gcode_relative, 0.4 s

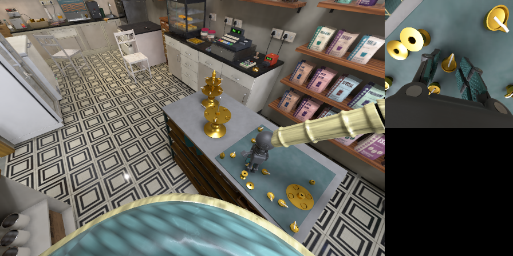R 610 -121 896, 0 0 -100, 99 15 0, 47. Base. Camera 123 30 1642, 62 26 -74, 39 -92 0

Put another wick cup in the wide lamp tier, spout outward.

G91 G1 X-0.2 Y0.7 Z-0.4 A0.0 B0.0 C0.0 S24.6
